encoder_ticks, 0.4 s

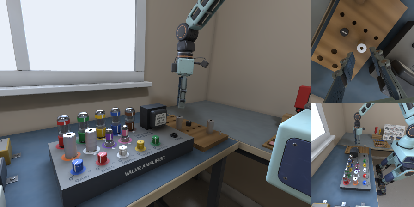R joints 33 39 25 101 -21 45 -50, 513 -121 139, -1 1 -100, -78 62 2, 39. Torso joints 389. Base. Camera 51 382 297, 76 -60 -24, -61 -79 5
2425,2487,2330,3202,1813,2562,1483,39,389,0,0,2048

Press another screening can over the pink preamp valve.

2409,2518,2310,3209,1793,2520,1499,39,389,0,0,2048
